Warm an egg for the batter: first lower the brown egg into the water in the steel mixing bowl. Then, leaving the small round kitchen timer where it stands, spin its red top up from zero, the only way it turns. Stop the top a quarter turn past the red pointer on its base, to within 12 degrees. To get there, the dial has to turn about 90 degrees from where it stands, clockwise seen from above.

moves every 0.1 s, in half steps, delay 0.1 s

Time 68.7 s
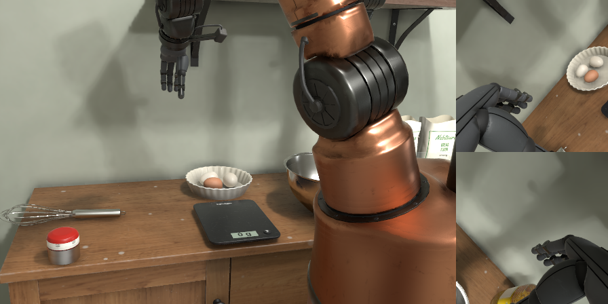C518 R574533550500600499475501597080t513490603i518589604m503590605r489590602e605457459 L474541488500600500525500403081t513510603i518411604m503411605r489410602e502452405

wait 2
Li501500500r500509501
Lm501500500r500536496
Li502500500m502500500r502554473
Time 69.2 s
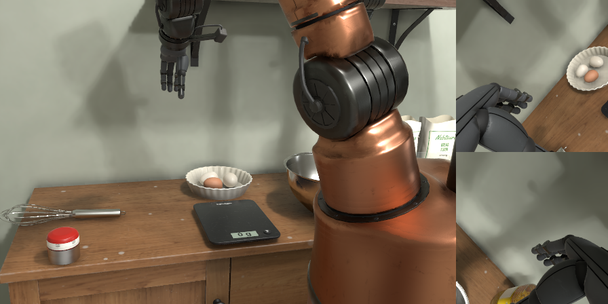C518 R574533550500600499475501597080t513490603i518589604m503590605r489590602e605457459 L474541488500600500525500403081t513510603i518411604m503411605r489412602e502452405

Lr502544457
Lr502521462
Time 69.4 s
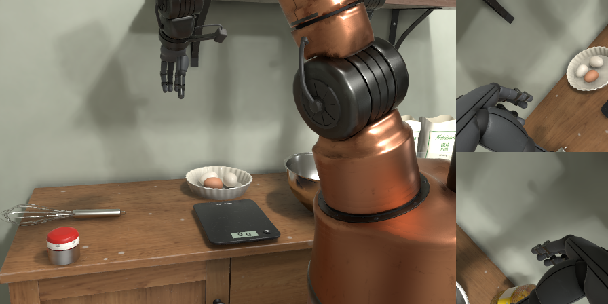C518 R574533550500600499475501597080t513490603i518589604m503590605r489590602e605457459 L474541488500600500525500403081t513510603i519411604m505411605r490457588e502452405

Lr501504480
hold
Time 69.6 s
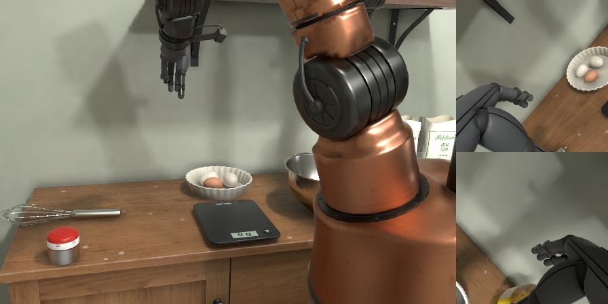C518 R574533550500600499475501597080t513490603i518589604m503590605r489590602e605457459 L474541488500600500525500403081t513510603i520411604m505411605r491467562e502452405

Lt500499500i500501500m500501500r500499495
R512500499 L505502507500496500500t500495501i500508501m500505500
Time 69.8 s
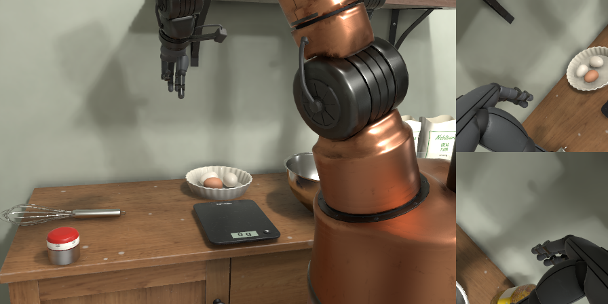C518 R574533550500600499475501597080t513490603i518589604m503590605r489590602e605457459 L474541488500600500525500403081t513511603i520411604m505411605r492467559e502452405

R528500501 L514508518502488498500t500495501
R551498502 L522514530504482498500t500493501m500505500
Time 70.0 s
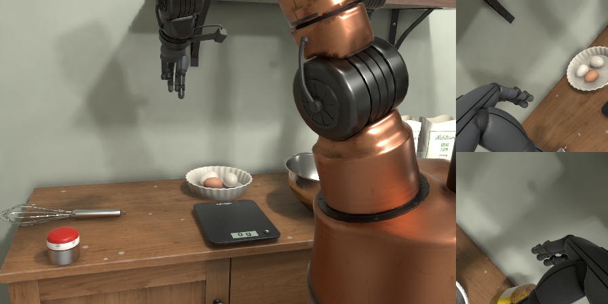C518 R576533549501600500475501597080t513490603i518589604m503590605r489590602e606456459 L474541489500600500527500404080t513508604i520416605m505413605r491466556e503452407

R571500502 L527518537504478498500m500505500
R585500500 L531524545505474495500t500490502i500504501
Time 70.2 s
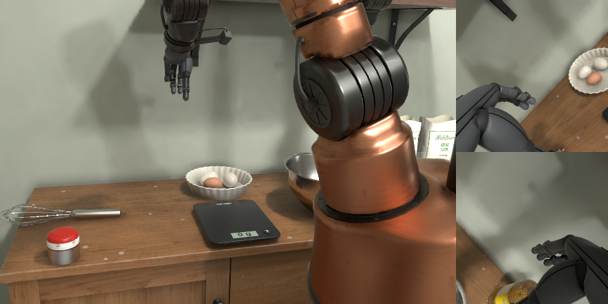C518 R580532550501600500475501597080t513490603i518589604m503590605r489590602e608456459 L476543492501600501532501405075t513505604i520419605m505415605r491466555e504452409

R595500501 L534530552505470495500t500499500i500501500m500501500
R593498501 L533538557505468495500m500501500
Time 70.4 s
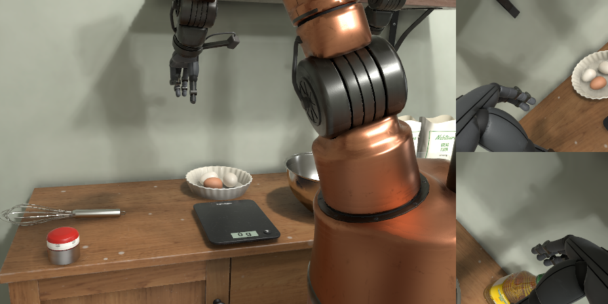C518 R591533550500600499475501597080t513490603i518589604m503590605r489590602e618454458 L480546498503600503543502410067t513499605i520421606m505419605r491466555e512452421

R585500502 L532544563508466497500i500498499
R568500500 L527548559508464497500
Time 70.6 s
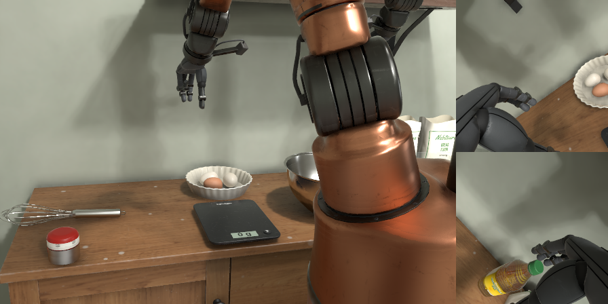C518 R601532550500600500475500597080t513490603i518589604m503590605r489590602e624454458 L484551504504600506554503416069t513501605i520421605m505419605r491466555e521454432

R550498500 L524548552508464497500i500499500
R530498500 L519546542507464495500
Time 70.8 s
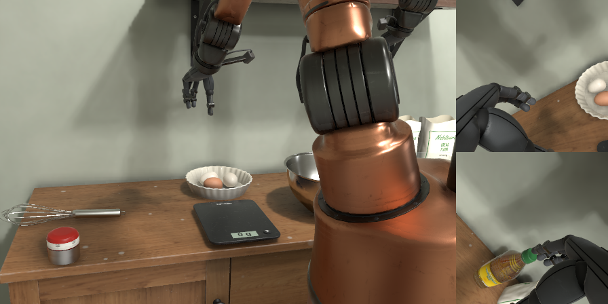C518 R608533550500600499475501597080t513490603i518589604m503590605r489590602e628454458 L487556511504600509565504424070t513502605i520419605m505419605r491466555e531458442

L514542537507464495500
L512544533505464495500
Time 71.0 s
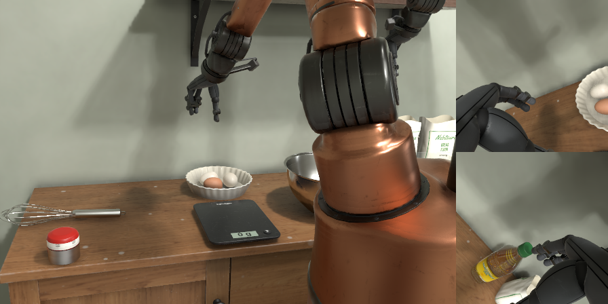C518 R611533550500600499475501597080t513490603i518589604m503590605r489590602e629454458 L489561515504599512574505433070t513502605i520419605m505419605r491466555e538464449

L510546533505466495500
L510550533507466495500
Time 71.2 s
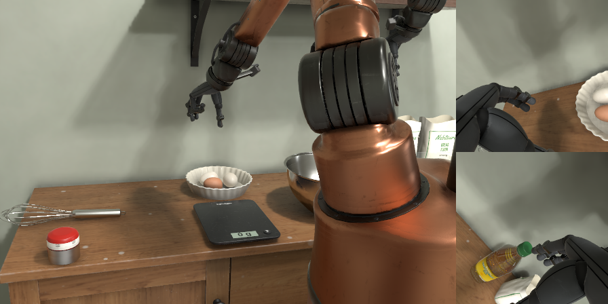C518 R611532550500600499475501597080t513490603i518589604m503590605r489590602e629454458 L490564518504599514581505441070t513502605i520419605m505419605r491466555e541467452

L510554533507464495500
L508556535506464497500
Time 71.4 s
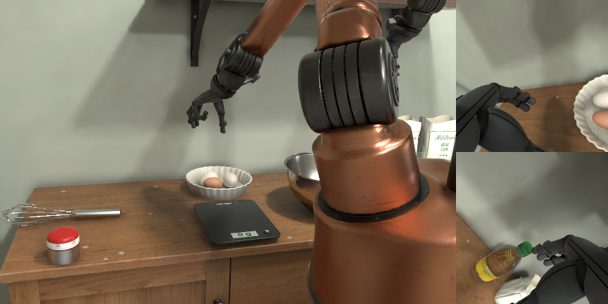C518 R611533550500600499475501597080t513490603i518589604m503590605r489590602e629454458 L491571523504598518589504455070t513502605i520419605m505419605r491466555e550478460

R502500498 L506560536506466497500
L506564536505466495500
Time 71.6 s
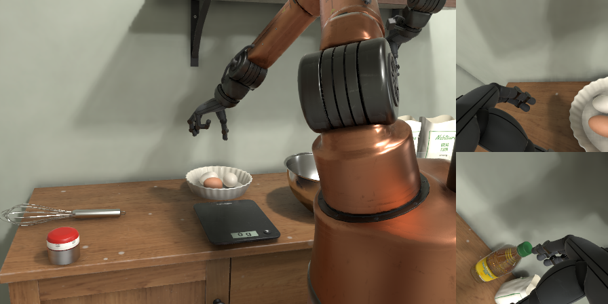C518 R610533550500600499475501597080t513490603i518589604m503590605r489590602e629454458 L491576526503598520594504465070t513502605i520419605m505419605r491466555e553483462

L504566536507464495500
L504564536507466495500
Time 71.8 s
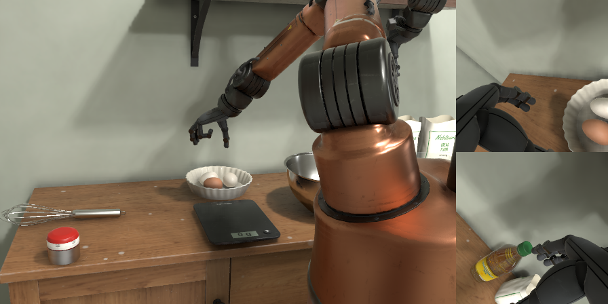C518 R611533550500600499475501597080t513490603i518589604m503590605r489590602e629454458 L492585531502597523598503481070t513502605i520419605m505419605r491466555e558498468

L504560532505470495500
L503550528506474497500
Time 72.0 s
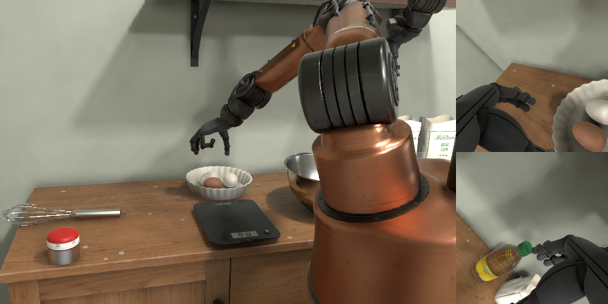C518 R611533550500600499475501597080t513490603i518589604m503590605r489590602e629454458 L492592535500597525600501493070t513502605i520419605m505419605r491466555e559508471

L502538520504478498500
R500498500 L504522514502486498500
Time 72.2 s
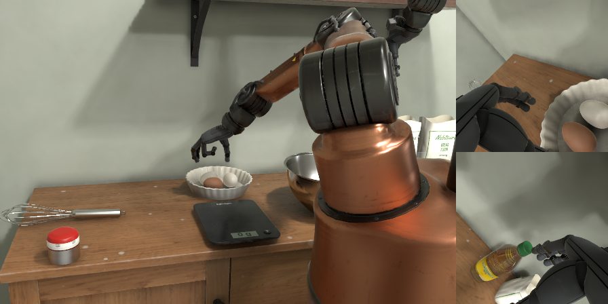C518 R611533550500600499475501597080t513490603i518589604m503590605r489590602e629454458 L493597537499596527600501502070t513502605i520419605m505419605r491466555e559515472

L501508506
hold
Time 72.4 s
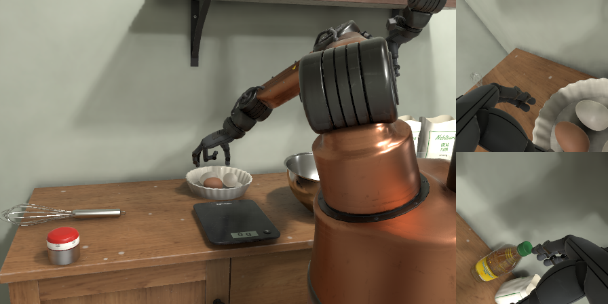C518 R611533550500600499475501597080t513490603i518589604m503590605r489590602e629454458 L493599539498596527600500507070t513502605i520419605m505419605r491466555e559517472

hold
L500500498
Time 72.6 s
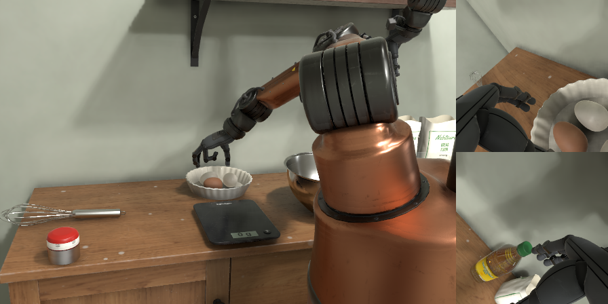C518 R611533550500600499475501597080t513490603i518589604m503590605r489590602e629454458 L493599539498596527600500507070t513502605i520419605m505419605r491466555e558517472

L500502500
L501518508
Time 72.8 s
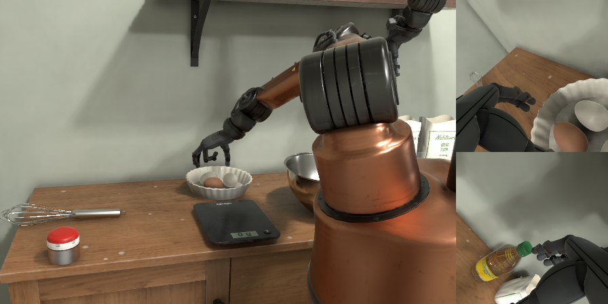C518 R611533550500600499475501597080t513490603i518589604m503590605r489590602e629454458 L493599539498596527600500507070t513502605i520419605m505419605r491466555e558517472

L500534514
L500542516
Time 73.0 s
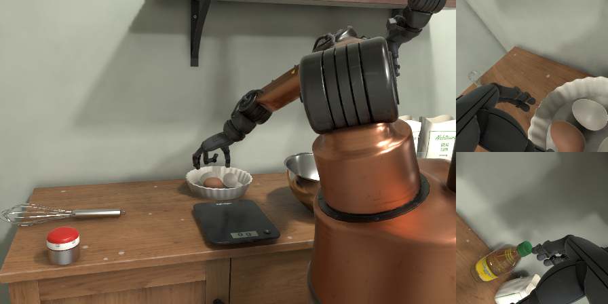C518 R611532550500600499475501597080t513490603i518589604m503590605r489590602e629454458 L493602540498596527600500507070t513502605i520419605m505419605r491466555e558518472

L500544514
L499542506
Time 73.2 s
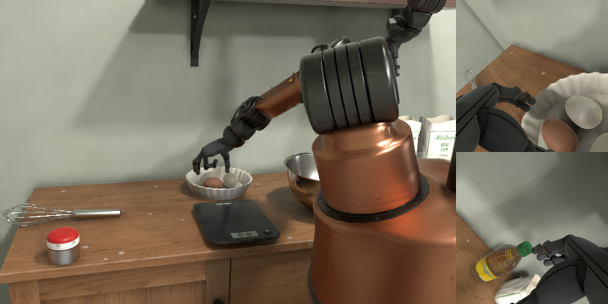C518 R611533550500600499475501597080t513490603i518589604m503590605r489590602e629454458 L493608542498596527600500507070t513502605i520419605m505419605r491466555e555526473

L500540502
L500536502
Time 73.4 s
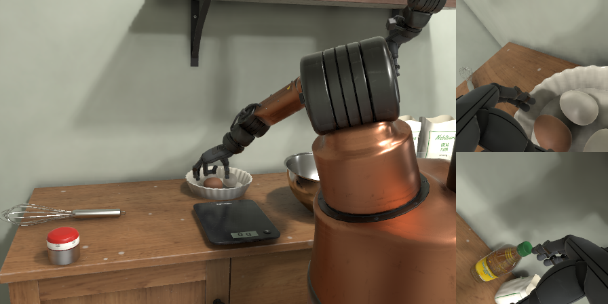C518 R611533550500600499475501597080t513490603i518589604m503590605r489590602e629454458 L493611542498596527600500507070t513502605i520419605m505419605r491466555e555528473

L500530500
L500516498
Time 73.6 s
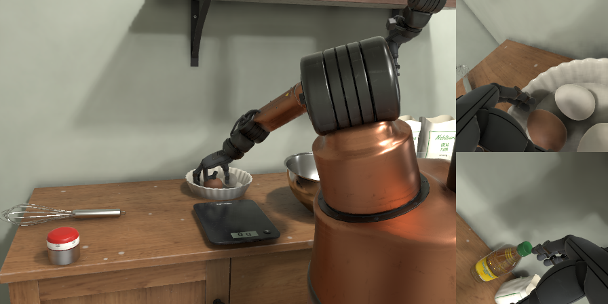C518 R611533550500600499475501597080t513490603i518589604m503590605r489590602e629454458 L493616542499596527600500507070t513502605i520419605m505419605r491466555e553533473

L500504500
hold
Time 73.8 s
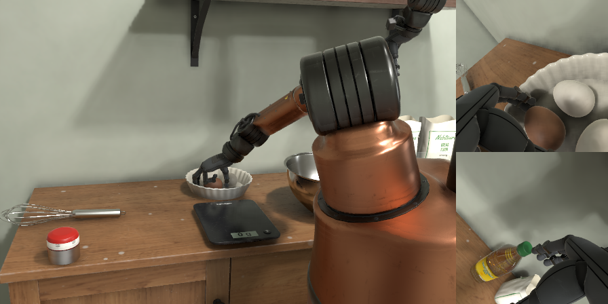C518 R611533550500600499475501597080t513490603i518589604m503590605r489590602e629454458 L493617542499596527600500507070t513502605i520419605m505419605r491466555e553533473

hold
Lt500495500i500505500m500505500
hold
Li500505500m500505500
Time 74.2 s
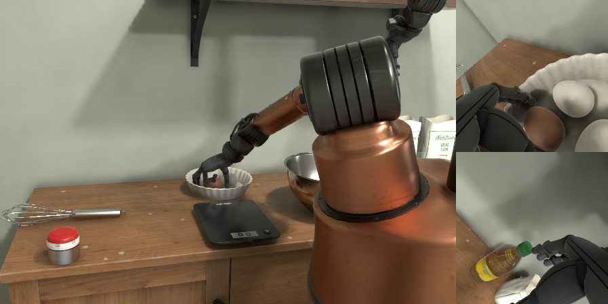C518 R611533550500600499475501597080t513490603i518589604m503590605r489590602e629454458 L493617542499596527600500507065t513499605i520422605m505422605r491466555e553533473

Lt500496500i500505500m500505500
Lt500496500i500505500m500505500
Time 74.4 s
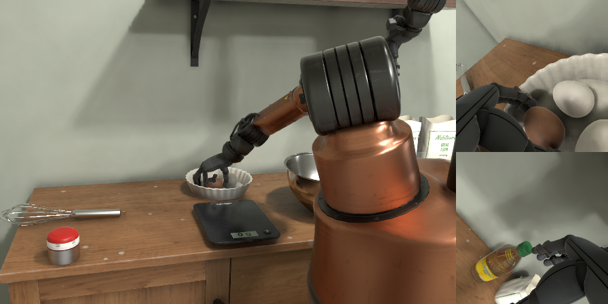C518 R611533550500600499475501597080t513490603i518589604m503590605r489590602e629454458 L493616542499596527600500507060t513497605i520425605m505424605r491466555e553533473

Lt500496500i500505500m500505500
Lt500496500i500505500m500505500
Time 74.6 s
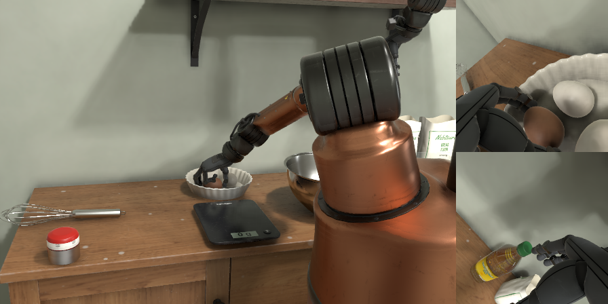C518 R611533550500600499475501597080t513490603i518589604m503590605r489590602e629454458 L493616542499596527600500507054t513495605i520428605m505428605r491466555e553533473

Lt500496500i500505500m500505500
Lt500499500i500501500m500501500
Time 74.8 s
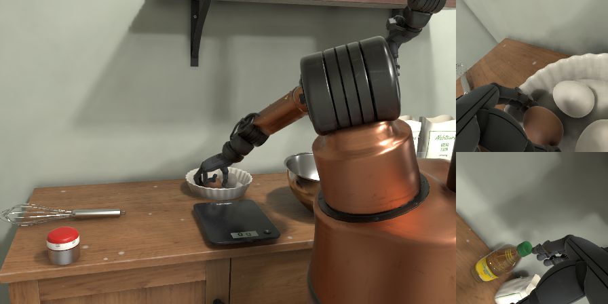C518 R611533550500600499475501597080t513490603i518589604m503590605r489590602e629454458 L493616542499596527600500507051t513494605i520431605m505430605r491466555e553533473

Lt500494500i500501500m500501500r500500499
Lt500490500i500503500m500503499r500500497
hold
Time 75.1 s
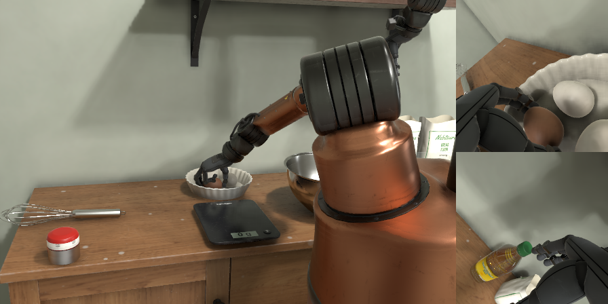C518 R611533550500600499475501597080t513490603i518589604m503590605r489590602e629454458 L493616542499596527600500507051t513494605i520430605m505430605r491466555e553533473

Li500505500m500505499
Lr500500498
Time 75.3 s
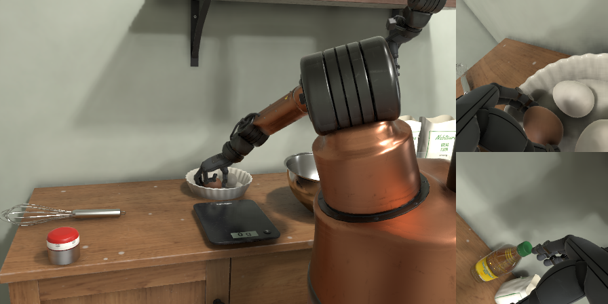C518 R611533550500600499475501597080t513490603i518589604m503590605r489590602e629454458 L493617542499596527600500507050t513492605i520430605m505430605r491466553e553533473

Li499505500r500500498
L500496500r500500498
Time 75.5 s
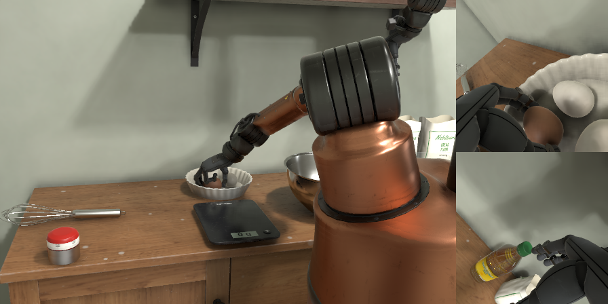C518 R611533550500600499475501597080t513490603i518589604m503590605r489590602e629454458 L493617542499596527600500507050t513493605i520431606m505430605r491466551e553533473

L500482500
L502464498r500499498
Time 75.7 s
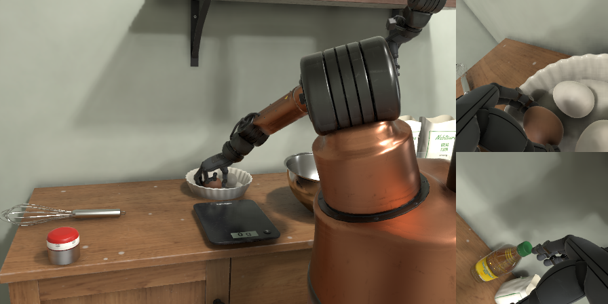C518 R611533550500600499475501597080t513490603i518589604m503590605r489590602e629454458 L493615542499596527600500507050t513493605i520431606m505430605r491466550e553532473

L506446497
L510436497500502500500
